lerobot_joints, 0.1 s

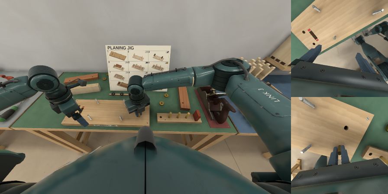R joints 85 8 -103 95 83 -77 59, 390 37 52, 1 1 -100, 48 -88 0, 10. L joints 47 73 -49 130 80 -98 7, 338 300 126, 0 1 -100, -71 -70 -1, 110. Torso joints 438. Base. Head 0 49. Camera 108 0 513, 66 0 -75, 0 -100 0
{"right_j1.pos": 84.7, "right_j2.pos": 8.3, "right_j3.pos": -102.9, "right_j4.pos": 94.9, "right_j5.pos": 83.0, "right_j6.pos": -76.6, "right_j7.pos": 59.0, "right_grip.pos": 10, "left_j1.pos": 47.0, "left_j2.pos": 72.5, "left_j3.pos": -48.7, "left_j4.pos": 129.5, "left_j5.pos": 80.0, "left_j6.pos": -97.6, "left_j7.pos": 6.5, "left_grip.pos": 100, "t1.pos": 438.3, "forward.pos": 0.0, "left.pos": 0.0, "turn_left.pos": 0.0, "pan.pos": 0.0, "tilt.pos": 48.7}

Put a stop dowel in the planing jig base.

{"right_j1.pos": 84.9, "right_j2.pos": 8.2, "right_j3.pos": -102.7, "right_j4.pos": 94.8, "right_j5.pos": 83.4, "right_j6.pos": -77.0, "right_j7.pos": 59.0, "right_grip.pos": 0, "left_j1.pos": 46.8, "left_j2.pos": 72.6, "left_j3.pos": -48.8, "left_j4.pos": 129.6, "left_j5.pos": 79.8, "left_j6.pos": -97.5, "left_j7.pos": 6.6, "left_grip.pos": 100, "t1.pos": 439.1, "forward.pos": -0.2, "left.pos": 0.0, "turn_left.pos": 0.0, "pan.pos": 0.0, "tilt.pos": 48.7}
